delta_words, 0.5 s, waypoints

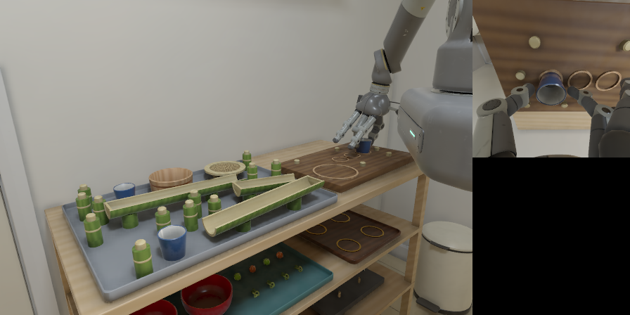R 447 284 1100, -14 98 14, -81 -3 -59, 63, tips 0 -44 176, 30 124 158, 0 42 178, -30 124 157. Base. Camera 355, -1 29 96, 100 4 0

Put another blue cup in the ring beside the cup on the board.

R left 26 up 50 near 26 cw 1 open 6t500497500i500501499m500503500r500500499 B500500500
